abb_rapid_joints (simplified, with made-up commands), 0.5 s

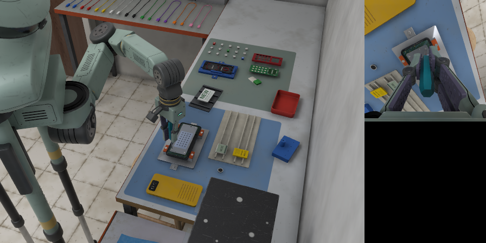R joints -76 98 68 140 67 97 80, 512 18 104, 0 0 -100, -54 84 0, 12. Torso joints 605. Base. Camera 402 -781 926, 13 72 -69, 98 -19 -1
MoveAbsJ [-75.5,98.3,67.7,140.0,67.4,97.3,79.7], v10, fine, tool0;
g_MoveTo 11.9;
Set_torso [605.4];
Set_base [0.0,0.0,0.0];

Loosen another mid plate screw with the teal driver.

MoveAbsJ [-75.2,98.1,68.3,140.4,68.1,97.2,101.7], v10, fine, tool0;
g_MoveTo 0.3;
Set_base [-0.2,0.1,0.0];
